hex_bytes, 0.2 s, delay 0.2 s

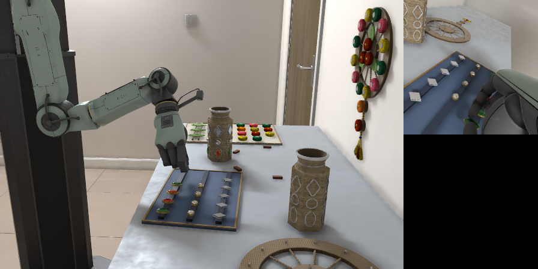R -44 390 965, 23 97 2, -5 3 -100, 2, tips 22 40 129, 25 69 131, 8 54 75, -14 51 67. Camera 431, 0 29 96, 100 -1 0

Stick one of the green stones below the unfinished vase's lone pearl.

91389782273D6F56B7FEC800800800800800800800800800800800800
